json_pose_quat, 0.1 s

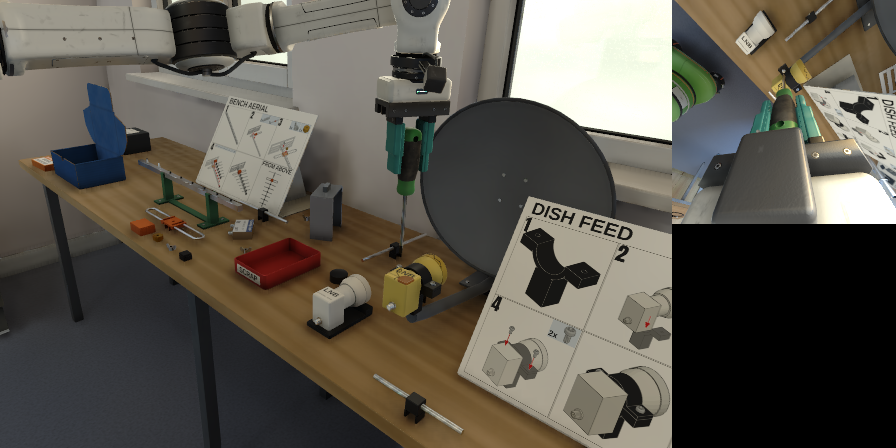R 804 -428 321, 0 0 -100, 83 -56 0, 33. Base. Camera 169 -772 526, 74 55 -39, 61 -79 2
{"arm": {"position": [0.804, -0.428, 0.321], "rotation": [0.001, 0.883, 0.470, -0.001], "gripper": 0.033}, "base": [0.000, 0.000, 0.000]}

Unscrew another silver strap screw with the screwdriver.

{"arm": {"position": [0.804, -0.431, 0.328], "rotation": [0.001, 0.972, 0.234, -0.002], "gripper": 0.000}}
